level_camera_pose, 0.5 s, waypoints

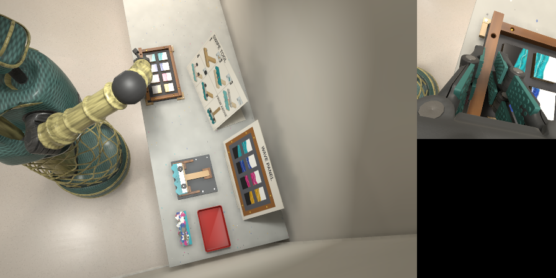R -260 1529 974, -15 78 61, 98 1 22, 17. Base. Camera 1601, 7 94 33, 100 -7 0
R435882493485578561598501522017 B500500500

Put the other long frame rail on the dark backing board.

R435885494485578561597501523009
